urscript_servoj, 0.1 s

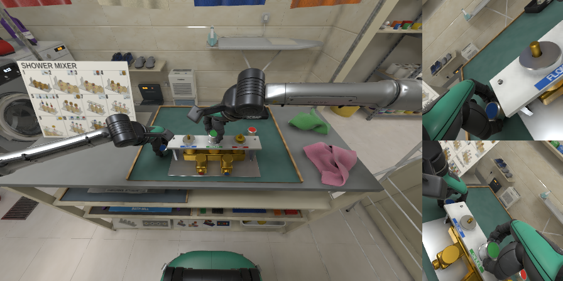R joints 107 39 -98 119 -118 64 -119, 473 -7 127, 0 0 -100, 89 45 0, 29, tips 15 24 124, 24 68 125, 6 68 125, -10 43 56, -22 42 51. L joints 72 65 -78 122 42 -65 62, 495 193 26, 0 0 -100, -100 7 0, 30, tips 15 -22 124, 24 -66 125, 6 -68 125, -10 -40 65, -21 -39 58. Torso joints 222. Base. Head 1 39. Camera 151 1 451, 68 1 -74, 1 -100 0
servoj([1.8720, 0.6810, -1.7081, 2.0785, -2.0531, 1.1187, -2.0690]) # right
rq_move(178) # right
set_thumb([0.015, 0.024, 0.124]) # right
set_index([0.024, 0.068, 0.125]) # right
set_middle([0.006, 0.068, 0.125]) # right
set_ring([-0.010, 0.043, 0.056]) # right
set_little([-0.022, 0.042, 0.051]) # right
servoj([1.2551, 1.1322, -1.3646, 2.1346, 0.7300, -1.1308, 1.0753]) # left
rq_move(175) # left
set_thumb([0.015, -0.022, 0.124]) # left
set_index([0.024, -0.066, 0.125]) # left
set_middle([0.006, -0.068, 0.125]) # left
set_ring([-0.010, -0.040, 0.065]) # left
set_little([-0.021, -0.039, 0.058]) # left
set_torso([0.222])
set_base([0.000, 0.000, 0.0000])
set_head([0.0103, 0.6745])

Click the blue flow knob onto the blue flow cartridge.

servoj([1.8789, 0.6825, -1.7019, 2.0828, -2.0414, 1.1265, -2.0733]) # right
rq_move(218) # right
set_thumb([0.018, 0.057, 0.112]) # right
set_index([0.022, 0.050, 0.119]) # right
set_middle([0.006, 0.051, 0.118]) # right
servoj([1.2552, 1.1345, -1.3642, 2.1374, 0.7287, -1.1309, 1.0765]) # left
rq_move(217) # left
set_thumb([0.017, -0.053, 0.114]) # left
set_index([0.022, -0.051, 0.120]) # left
set_middle([0.005, -0.056, 0.120]) # left
set_ring([-0.010, -0.040, 0.062]) # left
set_little([-0.021, -0.039, 0.056]) # left
set_base([0.000, 0.000, -0.0005])
